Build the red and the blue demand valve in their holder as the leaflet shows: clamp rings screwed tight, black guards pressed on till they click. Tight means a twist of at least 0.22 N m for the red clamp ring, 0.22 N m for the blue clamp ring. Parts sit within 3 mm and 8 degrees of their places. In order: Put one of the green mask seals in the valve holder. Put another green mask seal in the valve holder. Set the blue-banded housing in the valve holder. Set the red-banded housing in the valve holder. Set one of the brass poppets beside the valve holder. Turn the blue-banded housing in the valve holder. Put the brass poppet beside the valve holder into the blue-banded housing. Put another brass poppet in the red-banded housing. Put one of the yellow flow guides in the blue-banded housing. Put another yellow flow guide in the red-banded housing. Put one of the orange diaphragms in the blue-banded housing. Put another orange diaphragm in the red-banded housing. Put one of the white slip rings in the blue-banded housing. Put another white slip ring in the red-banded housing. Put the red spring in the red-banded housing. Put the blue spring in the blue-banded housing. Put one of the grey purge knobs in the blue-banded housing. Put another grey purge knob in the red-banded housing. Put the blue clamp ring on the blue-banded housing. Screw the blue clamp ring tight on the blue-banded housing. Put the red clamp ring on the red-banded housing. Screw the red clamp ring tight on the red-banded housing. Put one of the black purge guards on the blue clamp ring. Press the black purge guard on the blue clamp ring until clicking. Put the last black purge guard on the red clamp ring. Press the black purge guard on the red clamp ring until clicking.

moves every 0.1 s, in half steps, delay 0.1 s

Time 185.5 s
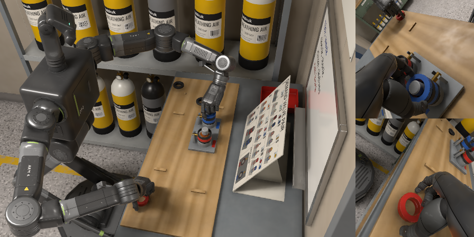C545 R447800448500600500528500596049t515503625i515591625m506543574r490540566l479539560e374737395 L517783543501600500557500582032t516485624i515421625m506455563r490458556l478458551e472728606

L498500502500498500500t500494499i501507499
L498502502500496502500t500501500i500499500r500501500
L498502502500488502500r500501500
L498500502500474502500t500502500i500499500
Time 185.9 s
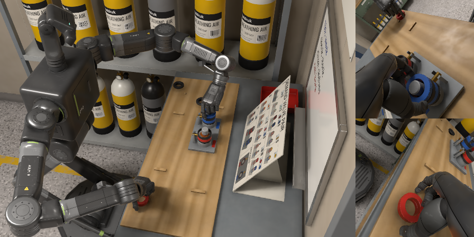C545 R447800449500600500528500596049t515503625i515591625m506543574r490540566l479539560e374737395 L517783543501600500556500583034t516486624i515420625m506455563r490458556l478458551e472728606

L498498502500442500500t500502500i500498500
L498498504500412500500t500503500i500497500e470482581
L496496504500400500500t500506500i500495500m500501504r500502502l500500502
L496494502498402500500i500496500m500502507r500501506l500501503
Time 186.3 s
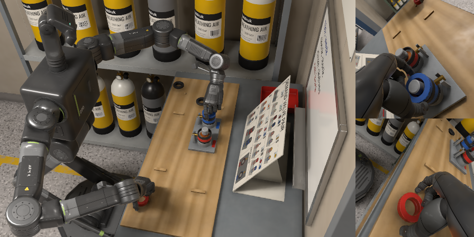C545 R447800449500600500528500596049t515503625i515591625m506543574r490540566l479539560e374737395 L517784543500600501523499597038t516489624i515417625m506455563r490458556l478458551e469727616

L498496500498410500500m500502508r500501505l500501503e475450543
L498496498498422500500t499501500m500500506l501502505
L498496500498430500500m500499504r500500502
L498498500498432500500r500500502l500500503
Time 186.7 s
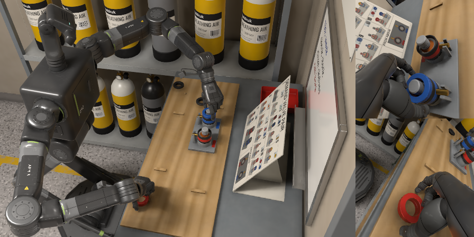C545 R447800449500600500528500596049t515503625i515591625m506543574r490540566l479539560e374737395 L517784543500600501462499593043t516494624i515414625m506457572r490460561l478460555e463718626

L498498502500432500500r500500502l500500502e498470496
Re498502500 L496498500500434500500r500500502e502500494
L498498500500428500500r500500502
L500496500500418498500r500500502
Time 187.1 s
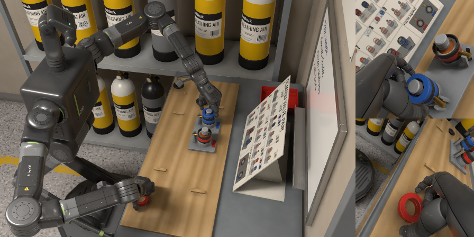C545 R447800449500600500528500596049t515503625i515591625m506543574r490540566l479539560e374738394 L516784543499600500425499566044t515494624i515414625m506456574r490460564l478460559e463713626

L500498500500408498500
L500498500500400500500
L502496500500392500500
L500498502502390500500e534496407
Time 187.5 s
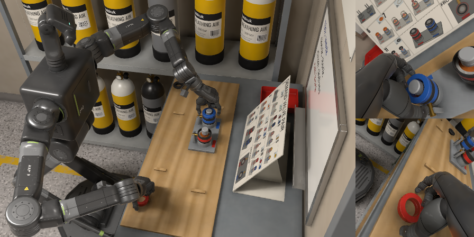C545 R447800449500600500528500596049t515503625i515591625m506543574r490540566l479539560e374738395 L516784543500600500401500512044t515494624i515414625m506456574r490460566l478460559e466714619

L498498502502390500500
L498498502502390500500
L498498502502388500500e520518404
L498500502502390502500e514516406
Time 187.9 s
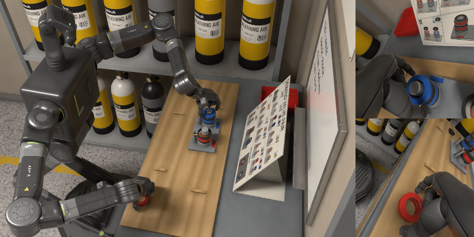C545 R447800448500600500528500596049t515503625i515591625m506543574r490540566l479539560e374738395 L517783543500600499420500440044t515494624i515413625m506456574r490460566l478460559e473715601

L496498502500390502500e506496408
L496498502500390502500e500488408
L498494502500390500500e498502420
L498496500500390500500
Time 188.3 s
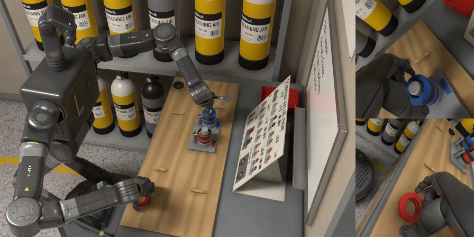C545 R447800448500600500528500596049t515503625i515591625m506543574r490540566l479539560e374738395 L517784543500600500483500401044t515494624i515413625m506456574r490460566l478460559e474715583

L498500502500394500500e497534440
L498500504500414500500
L498498504500440500500e497504460
L498498502500464500500e493490470
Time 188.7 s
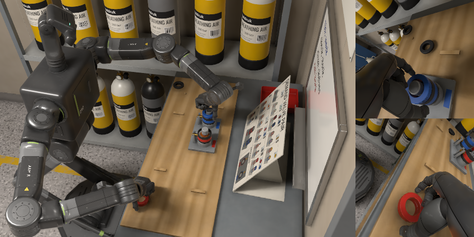C545 R447800448500600500528500596049t515503625i515591625m506543574r490540566l479539560e374738395 L517783543500600500552500415044t515494624i515413625m506456574r490460566l478460559e474720571

hold
hold
hold
hold
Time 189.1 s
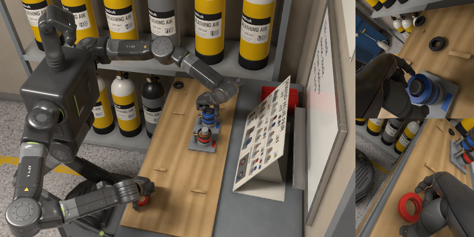C545 R447800448500600500528500596049t515503625i515591625m506543574r490540566l479539560e373738395 L517783542500600500565500424044t515494624i515413625m506456574r490460566l478460559e473719568

hold
Lt500497500i500503500
Lt500491500i500508500
Lt500498500i500502500
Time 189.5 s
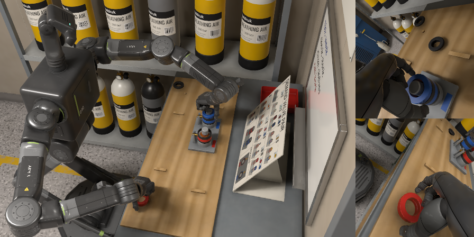C545 R447800448500600500528500596049t515503625i515591625m506543574r490540566l479539560e374738395 L517783543500600500565500424041t515492624i515415625m506456574r490460566l478460559e473719568

L500498504500504500500t500493500i500507500m500500499r500500499
L500498504500508500500t501488499i501512499m500500497r500500497l501500498
L498500502500520500500t501484498i501517498
L498502502500536500500m500500497r500500497l501499497
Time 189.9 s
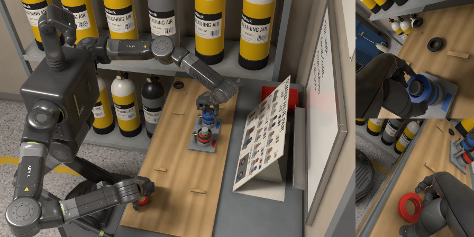C545 R447800448500600500528500596049t515503625i515591625m506543574r490540566l479539560e374738395 L517783543500600500562500421034t515486624i515420625m506456572r490460564l479460558e473718568

L498504502498562500500t501483497i502519497m500500497r500500497
L500504502498584500500m500500497r500500497l500500498
L500504504500596500500t499483498m500500497r500500497l500500498
L500504502500600500500m500500497l500500498
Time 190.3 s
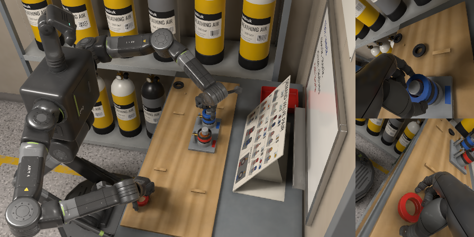C545 R447800448500600500528500596049t515503625i515591625m506543574r490540566l479539560e374738395 L517784543500600500520500402032t516485624i515420625m506456568r490460561l479460555e473713572

L500504502500600500500m500500497r500499497l500499498
L498502502500602500500
L498504504500602500500t501482498m500499497l500499498
L498504504500600500500r500499499
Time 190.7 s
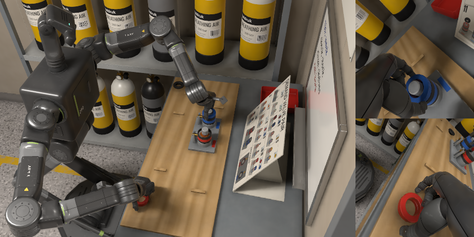C545 R447800448500600500528500596049t515503625i515591625m506543574r490540566l479539560e374738395 L517784543500600500453500412033t514486624i515421625m507456565r490459558l478459553e472706583

L498504504500600500500
L498504502500602500500
L500504502500602500500r499499499
L500504502500600500500
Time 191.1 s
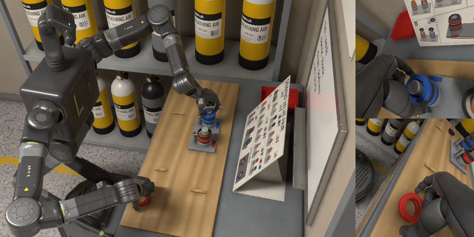C545 R447800449500600500528500596049t515503625i515591625m506543574r490540566l479539560e374738395 L517784543500600500407500463033t515486624i515421625m507455563r490459557l478458551e470702599

L498504504500600500500
L498506504500600500500
L498504504498588500500
L500504504498570500500
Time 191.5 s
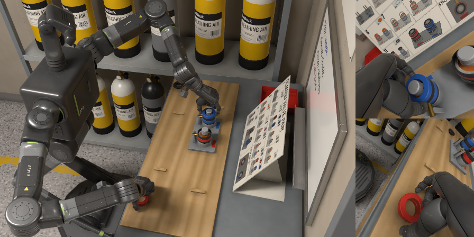C545 R447800449500600500528500596049t515503625i515591625m506543574r490540566l479539560e374738395 L516784543500600501405500530033t515486624i515421625m507455563r489458556l478458551e465704616

L500506504498558500500
L500506502500552500500
L500506504500550500500
L500506504500550502500
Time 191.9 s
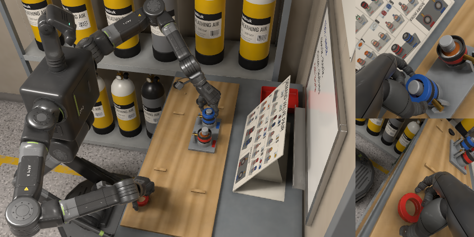C545 R447800449500600500528500596049t515503625i515591625m506543574r490540566l479539560e374738395 L516784543500600501424500565033t515486624i515421625m507455563r489458556l478458551e463706622

L500506504500550502500
L500506504500550500500
L500506504498552500500
L500504504498552500500
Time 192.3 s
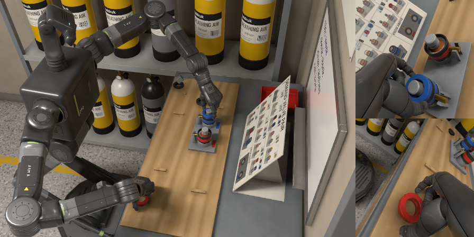C545 R447800449500600500528500596049t515503625i515591625m506543574r490540566l479539560e374738395 L517784543501600501450500587033t516486624i515421625m507455563r489458556l478458551e463711625

L500506504500550502500
L498506502500550502500t498482497r500499499
L498504502500552502500
L498504502500552500500
